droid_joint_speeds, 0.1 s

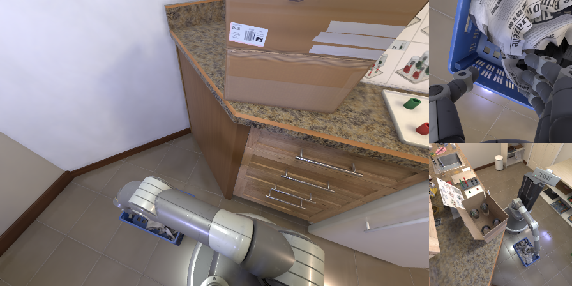R joints -84 83 1 62 -9 30 150, 126 686 231, 1 15 -99, 30 -94 -14, 75, tips 0 -50 176, 30 48 178, 0 48 178, -30 48 178. Torso joints 410. Base. Camera 10 178 1270, 57 17 -81, 29 -96 0

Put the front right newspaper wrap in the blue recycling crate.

[-0.01, 0.32, -0.01, -0.33, 0.03, 0.02, -0.03, 0.51, 0.000, 0.000, 0.000, 0.000, 0.000, 0.000, 0.000, 0.000, 0.000, 0.000, 0.000, 0.000, 0.000, 0.000, 0.000, 0.00]
